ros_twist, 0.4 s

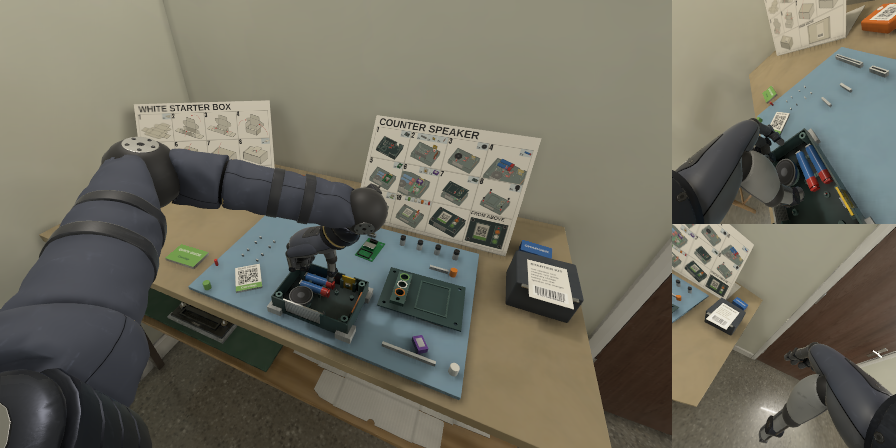R 500 -304 312, 0 0 -100, 100 0 0, 96, tips 15 -12 123, 21 106 124, 4 106 125, -13 107 122, -28 104 102. L 488 344 89, 0 4 -100, 14 -99 -4, 47, tips 15 -4 125, 15 -89 126, 6 -43 74, -10 -40 66, -22 -39 59. Base. Head 33 37. Camera 123 47 560, 67 43 -60, 54 -84 0

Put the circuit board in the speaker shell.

right_twist: {linear: {x: 0.000, y: 0.000, z: 0.000}, angular: {x: 0.00, y: 0.00, z: 0.00}}
right_gripper: {position: 0.096}
right_thumb: {thumb_x: 0.000, thumb_y: 0.000, thumb_z: 0.000}
right_index: {index_x: 0.000, index_y: 0.000, index_z: 0.000}
right_middle: {middle_x: 0.000, middle_y: 0.000, middle_z: 0.000}
right_ring: {ring_x: 0.000, ring_y: 0.000, ring_z: 0.000}
right_little: {little_x: 0.000, little_y: 0.000, little_z: 0.000}
left_twist: {linear: {x: 0.073, y: -0.013, z: 0.002}, angular: {x: 0.00, y: 0.00, z: -0.02}}
left_gripper: {position: 0.029}
left_thumb: {thumb_x: 0.000, thumb_y: -0.031, thumb_z: 0.000}
left_index: {index_x: 0.000, index_y: 0.027, index_z: 0.000}
left_middle: {middle_x: 0.000, middle_y: 0.000, middle_z: 0.000}
left_ring: {ring_x: 0.000, ring_y: 0.000, ring_z: 0.000}
left_little: {little_x: 0.000, little_y: 0.000, little_z: 0.000}
cmd_vel: {linear: {x: 0.000, y: 0.000}, angular: {z: 0.000}}
head: {pan: 0.00, tilt: 0.00}
